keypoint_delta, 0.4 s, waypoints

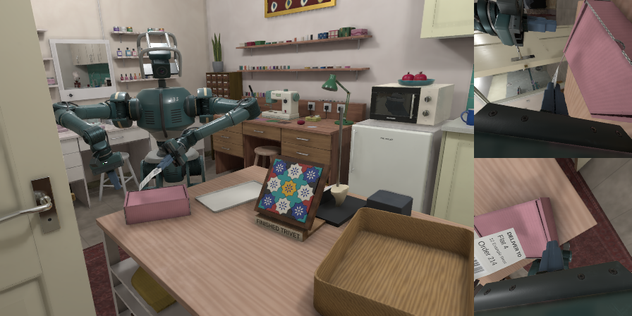R -474 431 1119, 23 97 7, -94 24 -26, 0. L -312 377 1169, -43 34 -84, 45 89 13, 0. Base. Camera 557, -1 29 96, 100 4 0

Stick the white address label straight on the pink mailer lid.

R539502506 L507529501499495499503503500 B500500500
